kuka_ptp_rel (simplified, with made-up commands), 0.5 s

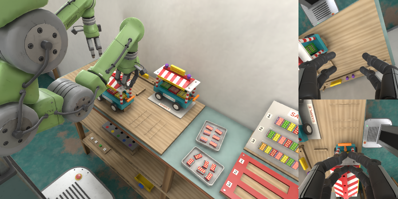R joints -11 -40 94 58 133 143 -43, 419 -92 197, 0 15 -99, -100 -3 0, 0, tips 19 -8 147, 18 7 147, -18 7 147, -18 -7 147. L joints 4 -18 83 48 61 -146 -61, 493 219 195, 1 -4 -100, 44 90 -3, 59, tips 18 39 147, 18 -36 147, -18 -35 146, -18 36 147. Torso joints 797. Base. Camera -24 -585 732, 56 46 -69, 66 -75 4

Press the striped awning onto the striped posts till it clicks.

R: PTP_REL {A1 0.00, A2 0.39, A3 -2.42, A4 1.13, A5 1.64, A6 -1.90, A7 1.33}
R: SET_thumb({thumb_x 0.0, thumb_y 5.2, thumb_z -2.5})
R: SET_index({index_x 0.0, index_y -8.2, index_z -3.7})
R: SET_middle({middle_x 0.0, middle_y -8.3, middle_z -3.5})
R: SET_ring({ring_x 0.0, ring_y 7.4, ring_z -3.4})
L: PTP_REL {A1 -3.24, A2 -7.06, A3 2.87, A4 5.86, A5 4.95, A6 -3.96, A7 -11.99}
L: GRIP(41.5)
L: SET_thumb({thumb_x 0.0, thumb_y -7.6, thumb_z 0.0})
L: SET_index({index_x 0.0, index_y 6.9, index_z 0.1})
L: SET_middle({middle_x 0.0, middle_y 6.8, middle_z 0.1})
L: SET_ring({ring_x 0.0, ring_y -6.9, ring_z 0.1})
